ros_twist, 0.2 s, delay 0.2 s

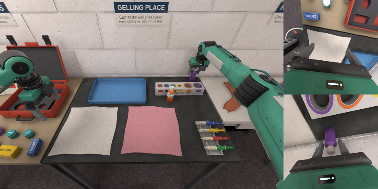R 882 -358 880, 30 0 -95, -1 100 0, 50. L 495 394 966, 0 -1 -100, 100 1 0, 110. Base. Head 0 44. Camera 138 1 1388, 72 0 -70, 0 -100 0

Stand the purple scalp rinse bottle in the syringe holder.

right_twist: {linear: {x: 0.001, y: 0.002, z: 0.003}, angular: {x: 0.00, y: 0.00, z: 0.00}}
right_gripper: {position: 0.040}
left_twist: {linear: {x: 0.000, y: 0.000, z: 0.000}, angular: {x: 0.00, y: 0.00, z: 0.00}}
left_gripper: {position: 0.110}
cmd_vel: {linear: {x: 0.000, y: 0.000}, angular: {z: 0.00}}
head: {pan: 0.00, tilt: 0.00}
